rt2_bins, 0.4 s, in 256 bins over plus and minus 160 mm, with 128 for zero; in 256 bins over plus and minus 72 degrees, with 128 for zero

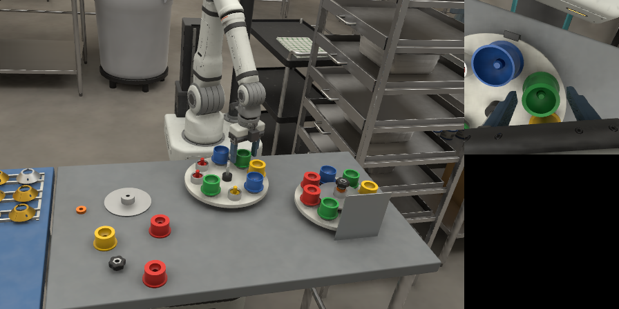R 325 88 72, 0 0 -100, -40 91 0, 76. Base. Camera 1642 -316 912, -82 23 -52, 21 97 10

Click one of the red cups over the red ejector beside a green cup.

0 128 128 128 128 128 128 39 128 128 128
